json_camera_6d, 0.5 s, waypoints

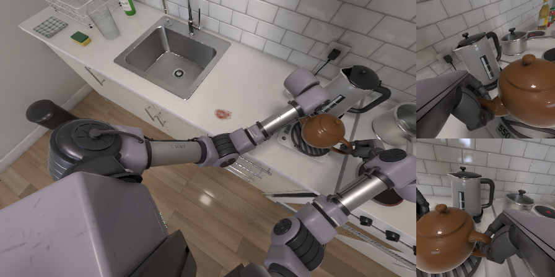R 520 33 572, -28 -3 96, 80 -56 22, 0, tips 14 41 122, 20 47 123, 5 45 63, -12 43 56, -28 40 50. L 404 -111 632, 16 55 82, -80 56 -22, 18, tips 15 -29 124, 22 -63 125, 5 -60 125, -12 -56 122, -30 -58 110. Base. Camera 1576, 0 -36 -93
{"right": {"position": [0.520, 0.033, 0.572], "rotation": [-0.530, -0.829, -0.179, 0.800, -0.558, 0.218], "gripper": 0.000, "thumb": [0.014, 0.041, 0.122], "index": [0.020, 0.047, 0.123], "middle": [0.005, 0.045, 0.063], "ring": [-0.012, 0.043, 0.056], "little": [-0.028, 0.040, 0.050]}, "left": {"position": [0.404, -0.111, 0.632], "rotation": [0.579, 0.624, -0.526, -0.800, 0.560, -0.215], "gripper": 0.018, "thumb": [0.015, -0.029, 0.124], "index": [0.022, -0.063, 0.125], "middle": [0.005, -0.060, 0.125], "ring": [-0.012, -0.056, 0.122], "little": [-0.030, -0.058, 0.110]}, "base": [0.000, 0.000, 0.000]}

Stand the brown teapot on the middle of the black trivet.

{"right": {"position": [0.522, 0.036, 0.581], "rotation": [-0.534, -0.826, -0.180, 0.798, -0.563, 0.214], "gripper": 0.000, "thumb": [0.025, 0.075, 0.102], "index": [0.018, 0.009, 0.094], "middle": [0.005, 0.045, 0.062], "ring": [-0.012, 0.043, 0.056], "little": [-0.028, 0.040, 0.050]}, "left": {"position": [0.405, -0.109, 0.641], "rotation": [0.578, 0.624, -0.526, -0.800, 0.559, -0.216], "gripper": 0.003, "thumb": [0.022, -0.068, 0.105], "index": [0.020, -0.037, 0.113], "middle": [0.005, -0.048, 0.120], "ring": [-0.012, -0.057, 0.122], "little": [-0.031, -0.058, 0.110]}, "base": [0.000, 0.000, 0.000]}
